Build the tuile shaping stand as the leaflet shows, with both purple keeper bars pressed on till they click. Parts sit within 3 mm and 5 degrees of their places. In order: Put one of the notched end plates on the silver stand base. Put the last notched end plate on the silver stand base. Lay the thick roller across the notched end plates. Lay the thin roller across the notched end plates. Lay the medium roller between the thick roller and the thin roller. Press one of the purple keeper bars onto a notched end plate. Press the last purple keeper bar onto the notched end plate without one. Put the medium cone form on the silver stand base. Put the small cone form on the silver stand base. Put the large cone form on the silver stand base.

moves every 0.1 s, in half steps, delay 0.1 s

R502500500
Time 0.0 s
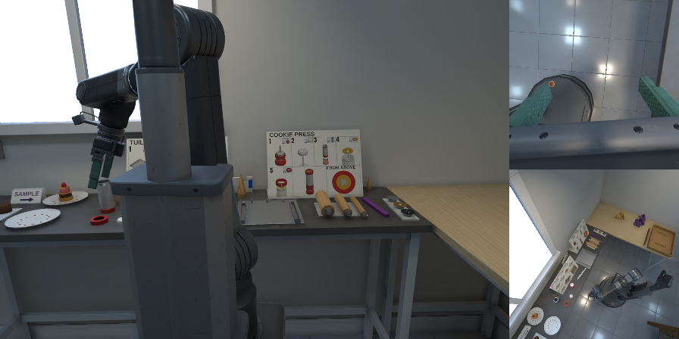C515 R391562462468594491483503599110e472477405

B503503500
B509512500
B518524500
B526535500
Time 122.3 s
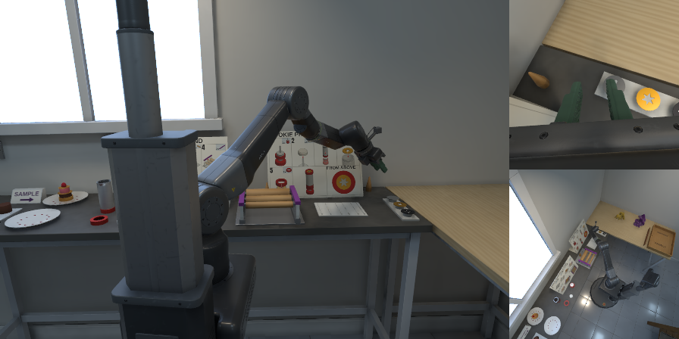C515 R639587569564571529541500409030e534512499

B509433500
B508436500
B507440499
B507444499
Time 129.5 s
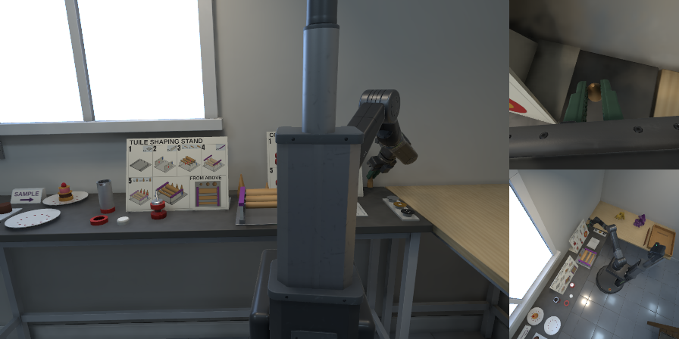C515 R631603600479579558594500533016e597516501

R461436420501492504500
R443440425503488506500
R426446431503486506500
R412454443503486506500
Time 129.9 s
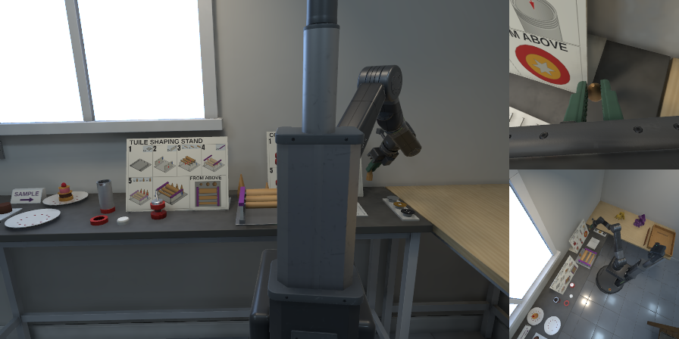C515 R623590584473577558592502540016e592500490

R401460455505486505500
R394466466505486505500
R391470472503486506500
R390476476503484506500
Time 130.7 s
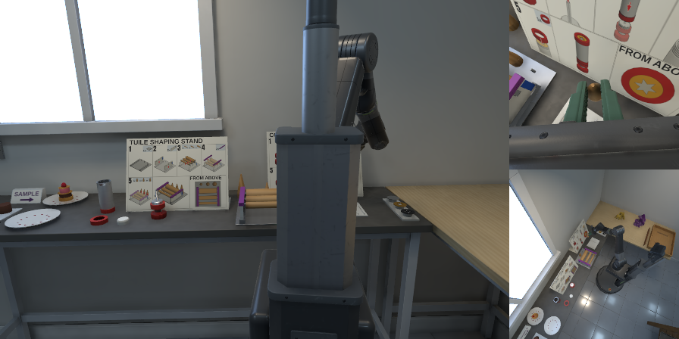C515 R579578572457572554582506557016e570480479

R387486485502484502500
R387488483502482502500
R386488481502482502500
R388492481500482500500
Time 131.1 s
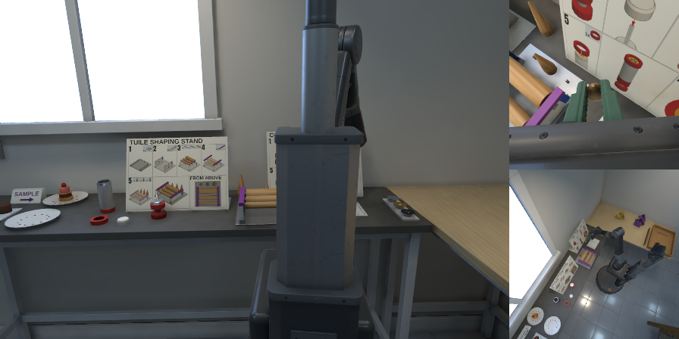C515 R555576569449570550574506567016e560475477

R388494479500480500500
R388498479502478498500
R388504481502478498500
R391514482499476496500
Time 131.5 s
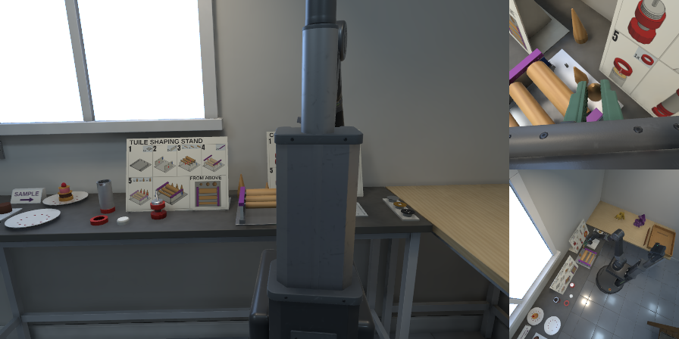C515 R531575565444571542563504577016e550472476

R393522486499472494500
R398538496499472492500
R408552504501472492500
R423564512501474492500
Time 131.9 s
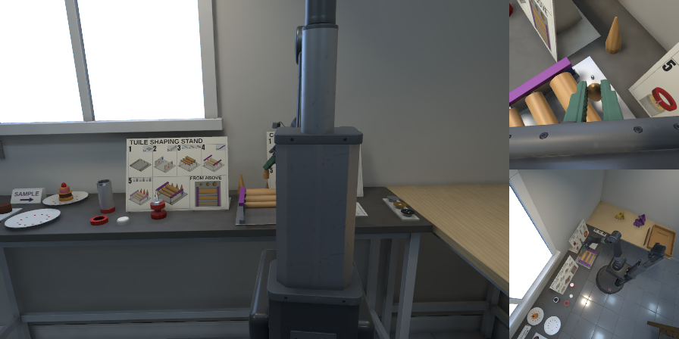C515 R509582564440574530547502588016e542473481

R440570516499478492500
R456566516499482492500
R470558514501486494500
R483544508501492496500
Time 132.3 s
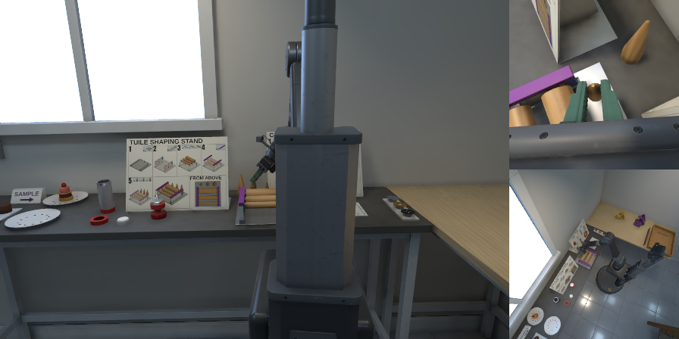C515 R497596567441578520533500594016e537481494

R493530505500496498500
R498516500
hold
hold
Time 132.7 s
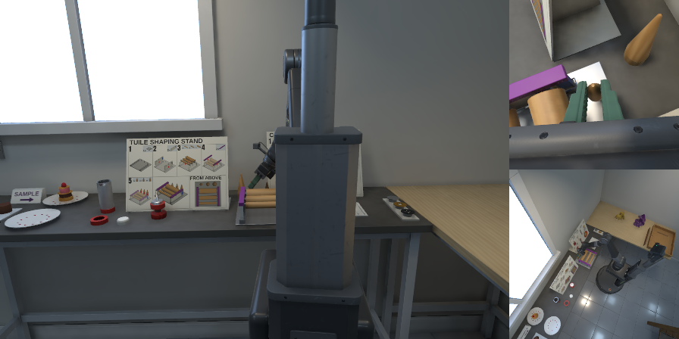C515 R495603569441579519530500595016e536486500

hold
R500498500
hold
R502504500500500498500
R502508500
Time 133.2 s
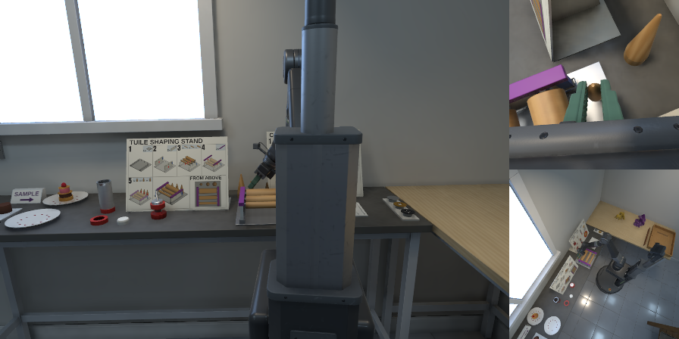C515 R495602569441579519530500595016e535486500

R502512500
R500514500
R500518498
R500518498
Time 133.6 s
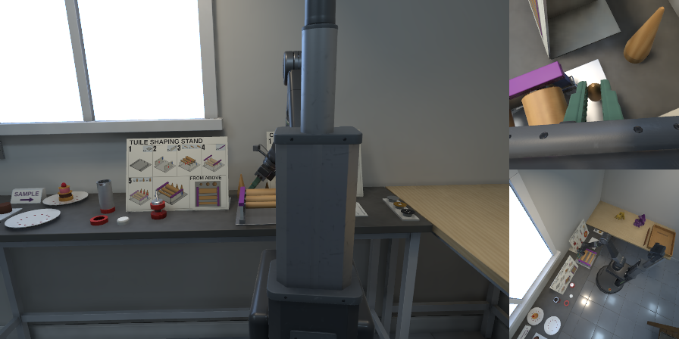C515 R495605569442579518530500595016e535487502

R500518498
R500514498
hold
hold
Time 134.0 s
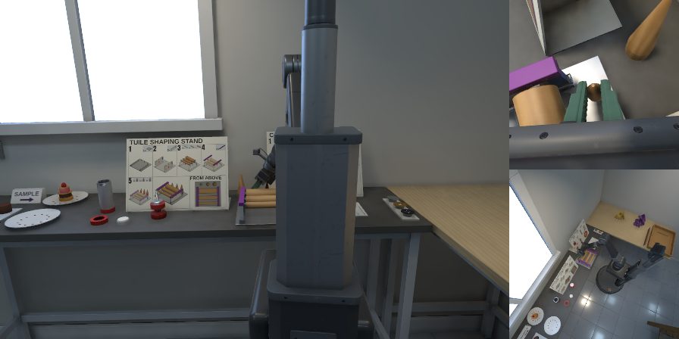C515 R495609569442579518530500595016e535490505

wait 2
R502500498
R502502498
hold
R502502498500500498500
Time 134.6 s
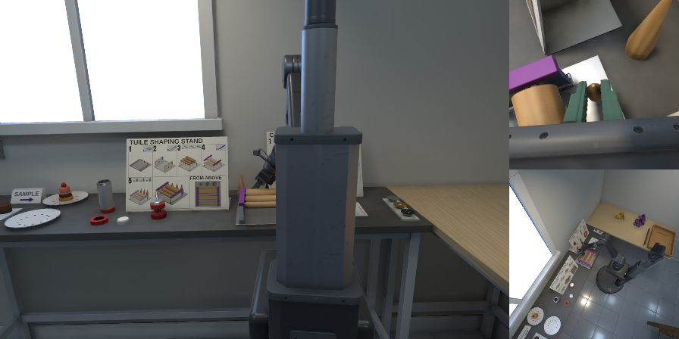C515 R495609569442579519530500595016e535490505

hold
hold
R502502498500500498515
R502502498500500498511
hold
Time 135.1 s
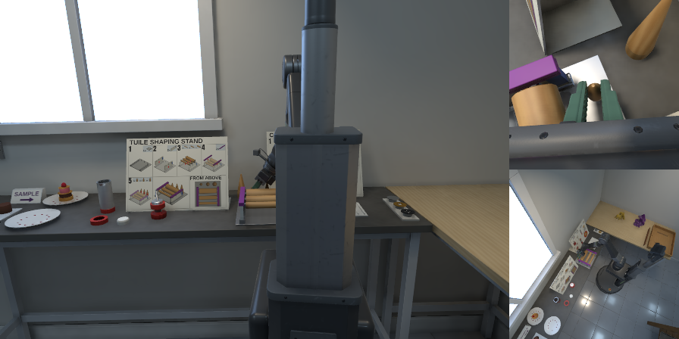C515 R495609569442579519530500595016e535490505

hold
R500498498
hold
hold
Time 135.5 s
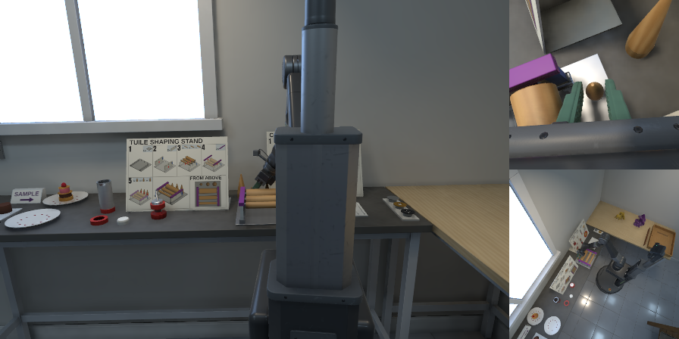C515 R495610569443580518530500595027e535490505

hold
R504480499
R506460501500502502500
R506444503503508510500
R501442508505514520516
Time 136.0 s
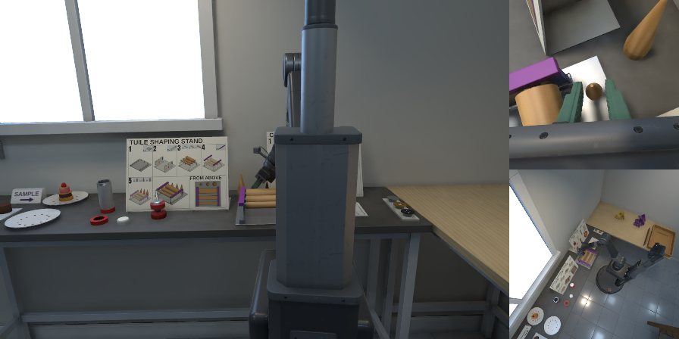C515 R496606569442580519531500595027e536488502

R489448522505520524500
R477456541507524523500
R469466557509528519500
R468476565508532511500
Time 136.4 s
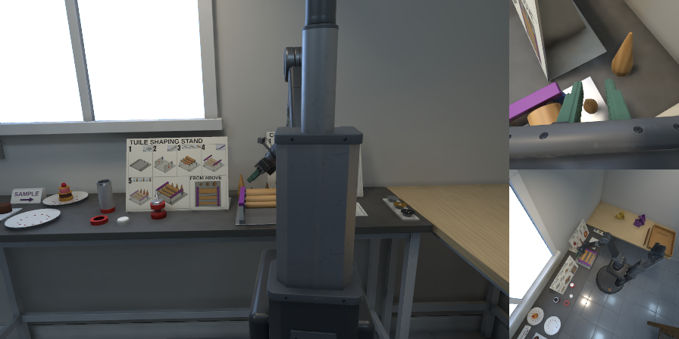C515 R494595575434569530543502590027e535485499

R472484560506532503500
R476488550506528501500
R485492536504520501500
R490496528502514502500
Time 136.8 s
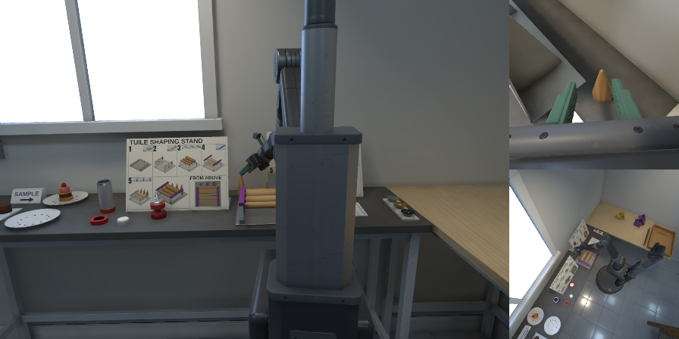C515 R488591587439564547562500579043e528486500

R494498515
R499500504502504500500
hold
hold
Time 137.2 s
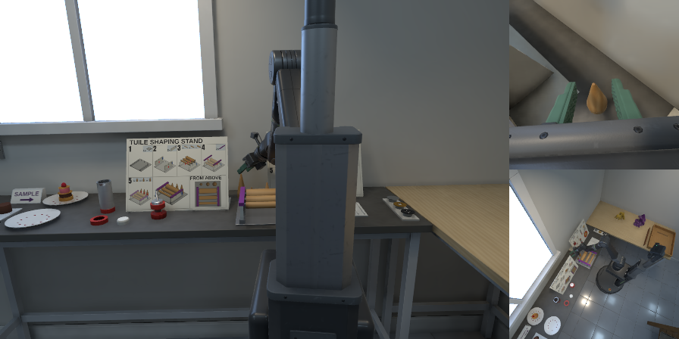C515 R487591591442563552567500575043e526486501

hold
R500498498
R496506499
R492522501
R489536506
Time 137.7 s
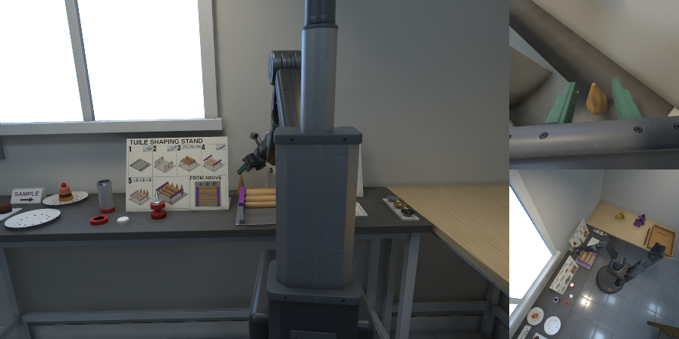C515 R486592591442563552567500574043e525487501

R487544508500498500500
R489544508
R491538507
R493528505
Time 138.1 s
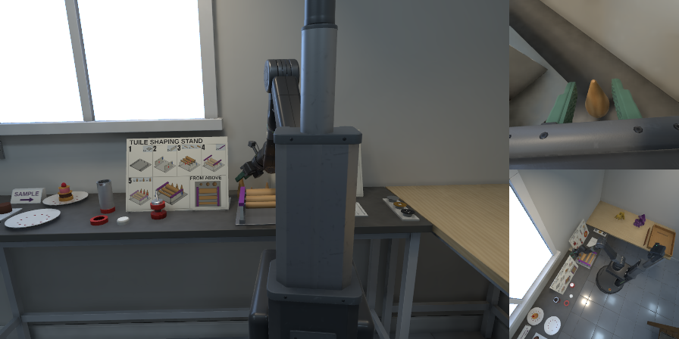C515 R483601593442563551566500575043e522492507

R496518503
R498510500
hold
hold
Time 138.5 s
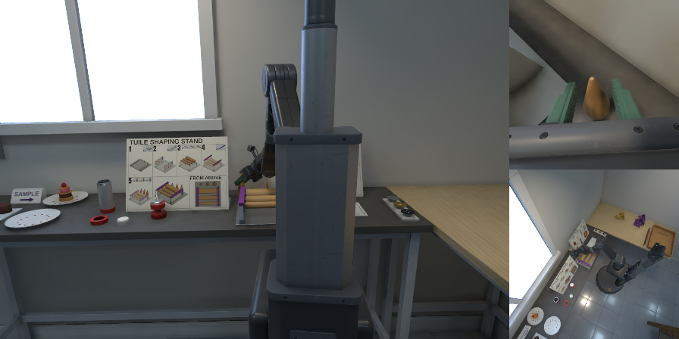C515 R482605594442563551566500575043e521496510

R502498498500500500460
R502498498500500500460
R502498498500500500460
R500498498500500500465
hold
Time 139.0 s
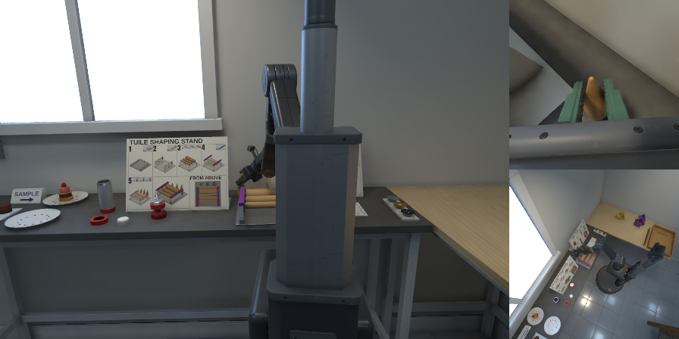C515 R483605594442563551566500575024e521496510

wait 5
R503478496
R507458489
R523442473502498500500
R539436458504496499500
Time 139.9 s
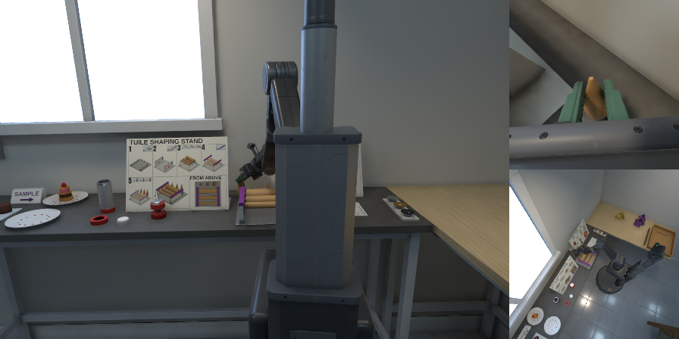C515 R483601594442563551566500575024e522493507

R558432454506496499500
R571434456508496499500
R584442464508496499500
R593452471508496499500
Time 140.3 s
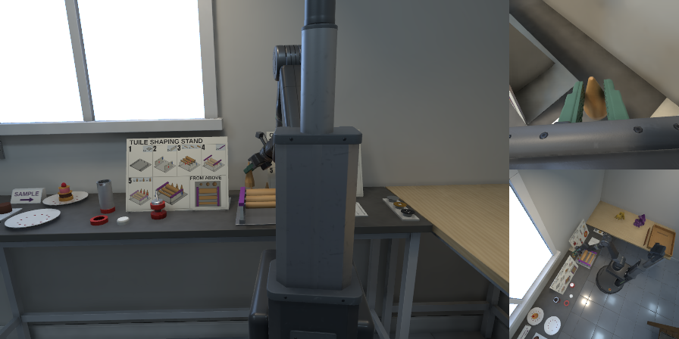C515 R494588585441562553564496576024e530482496

R599472474506496497500
R601494470502496498500
R588520464498494498500
R569544460492494501500
